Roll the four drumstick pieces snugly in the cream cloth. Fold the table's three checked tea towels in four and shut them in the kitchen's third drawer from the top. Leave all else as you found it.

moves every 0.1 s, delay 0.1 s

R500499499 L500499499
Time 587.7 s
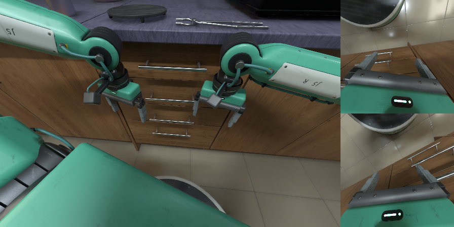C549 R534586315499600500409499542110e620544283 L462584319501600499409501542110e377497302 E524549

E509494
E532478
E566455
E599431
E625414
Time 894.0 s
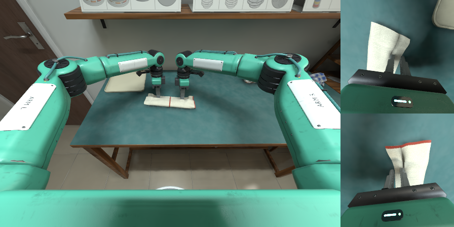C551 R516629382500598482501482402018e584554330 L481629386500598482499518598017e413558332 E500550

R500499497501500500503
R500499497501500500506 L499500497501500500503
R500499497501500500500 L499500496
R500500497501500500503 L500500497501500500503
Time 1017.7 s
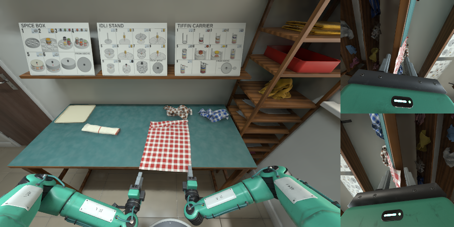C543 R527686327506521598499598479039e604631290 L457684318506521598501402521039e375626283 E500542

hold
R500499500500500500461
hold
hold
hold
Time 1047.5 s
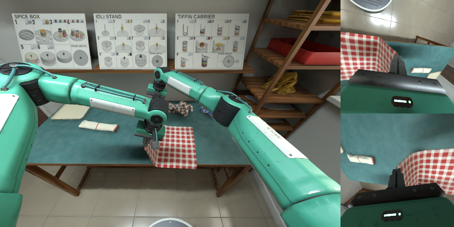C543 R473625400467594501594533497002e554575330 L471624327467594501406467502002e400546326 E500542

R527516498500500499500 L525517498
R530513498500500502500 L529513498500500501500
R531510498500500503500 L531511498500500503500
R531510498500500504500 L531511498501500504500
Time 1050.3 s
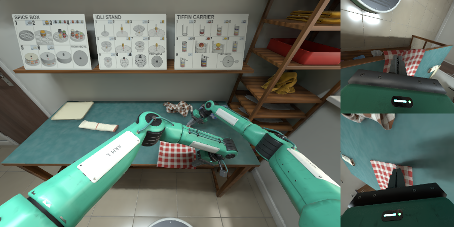C543 R531668397439579502579561498002e599606311 L529668324439579502421439502002e478585320 E500542

R499499498500500501500
hold
L498499499
R499498499 L497498499
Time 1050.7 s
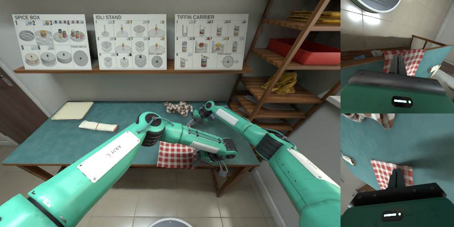C543 R531669397438579502578562497002e599607311 L529668324439579502421439502002e478585320 E500542

hold
hold
L499499499500500501500
hold
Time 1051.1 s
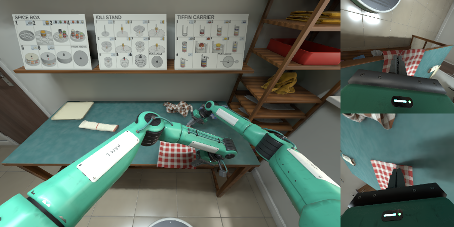C543 R531668397438579502579562498002e599607311 L529668324439579502421439502002e478585320 E500542

R501500499 L501501499500500497500
R504503499 L503504499500501492500
R506506498500501500500 L504506499500501488500
R506507498 L504506499500500487500
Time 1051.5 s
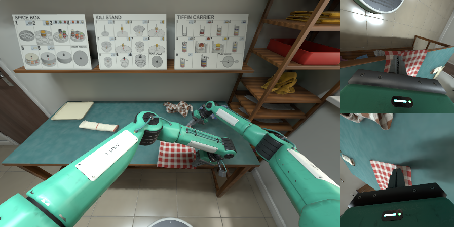C543 R533670397438579502579562497002e600607311 L530670324446584502416446503002e474585322 E500542

R505505498 L503504499500500489500
L502502498
R501499499 L500500499
hold
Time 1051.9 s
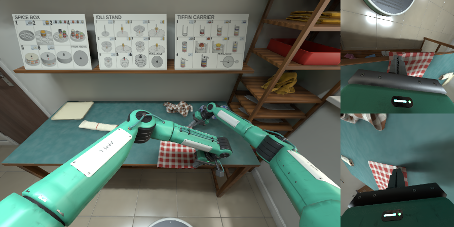C543 R535672397438579502578562497002e600608310 L532671324455589502411455503002e470586323 E500542

hold
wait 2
R497498499
R496498500 L498500499
hold
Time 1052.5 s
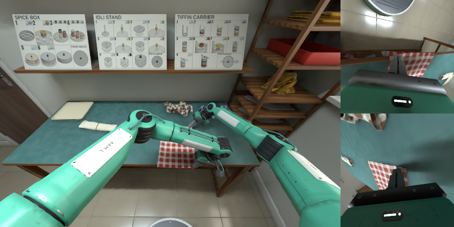C543 R534672397438579502578562497002e599608310 L531671324455589502411455503002e470586323 E500542

hold
hold
hold
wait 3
R506495498500500496500 L504494499500500497500
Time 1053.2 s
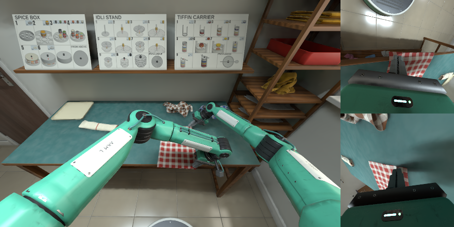C543 R534672397439579502579561497002e599608310 L531671324455589502411455503002e470586323 E500542

R513491498500500492500 L509489499500500495500
R517489499500500490500 L511487500500500494500e501493502
R515489498500501490500 L511487499500500494500e498490503
R514482496500503489500 L509481496500500492500
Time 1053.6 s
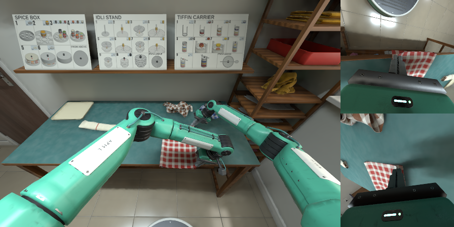C543 R540668397449586502586551496002e603603311 L536667324461592502408461503002e469582324 E500542

R512475494499505489500 L507475493500500491500
R510469493499506489500e512477503 L505472492500500490500
R510470492498507488500e509477504 L505473491500500490500
R511471492498507488500e508477504 L505473492500500490500
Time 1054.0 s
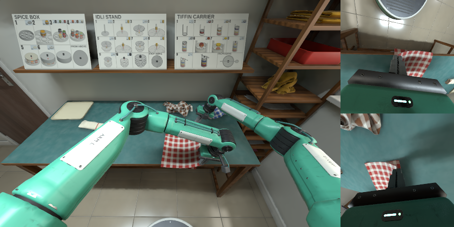C543 R545656395464593505592536488002e610594311 L539656321475597502403475503002e463577328 E500542

R510473492498506489500 L505474493499500491500
R507482495499504493500 L503483496
L500494497
R499499499 L500499498500500500500
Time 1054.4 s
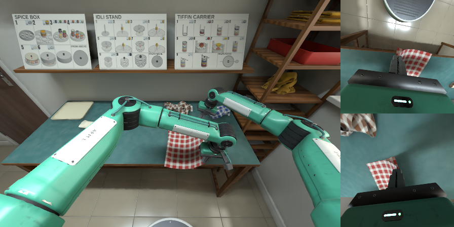C543 R549649393474597505595526482002e613588312 L540649320482598501402482503002e459574329 E500542

hold
hold
L498499499
hold
hold
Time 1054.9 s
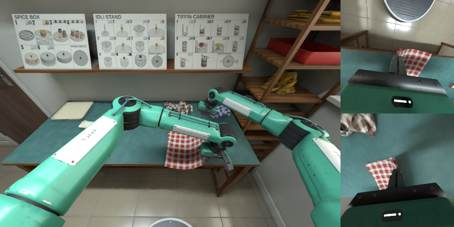C543 R548649393474596505595526482002e612588312 L540649320482598501402482503002e459574329 E500542

R498497499 L498498499
R491489501500498499500 L493490501
R482479502500495498500 L488480503
R477474503500494497500 L484475504500500501500
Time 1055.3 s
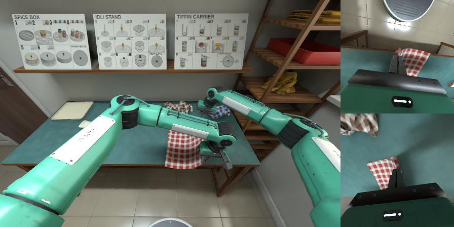C543 R545645394475597504596525485002e610587314 L538645320482598501402482504002e456572330 E500542

R477474502500495497500 L483474504
R479474502500495498500 L485475503500500501500
R479475503500495498500 L485475503500500501500
R479474503500495498500 L485475503500500502500
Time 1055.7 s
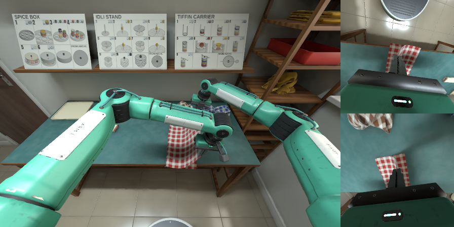C543 R536635396478597502597522492002e603582319 L532635322481598501402481504002e451566332 E500542

R477475502500495498500 L483475504e486483503
R473478502500497498500 L478478503500500500500
R469481501500499498500 L471481501500500499500
R467483501500500498500e472488512 L467484501500500498500
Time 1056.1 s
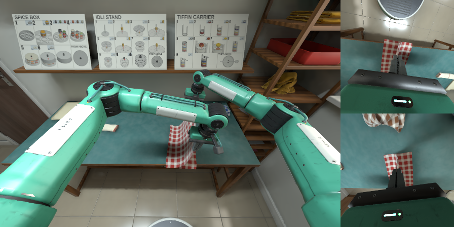C543 R525626397480598501598520497002e594577324 L523626324480598501402480504002e441560333 E500542

R467483501 L467484501
R468483501501500498500 L468483501500500499500
R469484501 L469484501500500499500
R469489501 L469490501e468491496
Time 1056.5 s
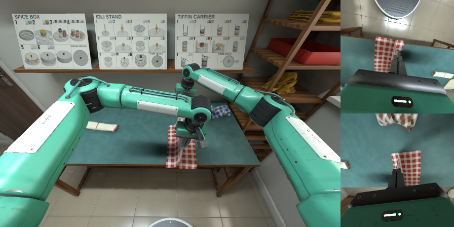C543 R512619398483598501598517497002e583572328 L510619325483599501402483504002e427557333 E500542

R470496500500500501500e472498506 L469496500500500501500e472495496
R471499500e473496504 L470499500500500502500e474499495
R471498501500500502500 L471498501500500502500
R470499500500500502500 L470500500500500502500
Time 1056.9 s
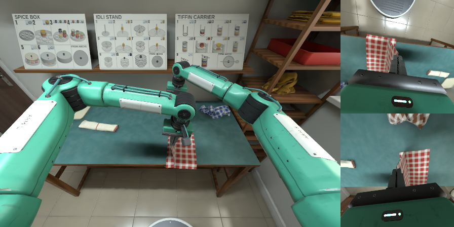C543 R500619399481598501598519497002e573571330 L497619326481598501402481504002e415555331 E500542

R471499500500500502500 L471500501500500502500
R473506499501500502500 L473507500500500503500
R475514499501500503500 L475514499500500503500
R477519499501500504500 L477519499500500504500
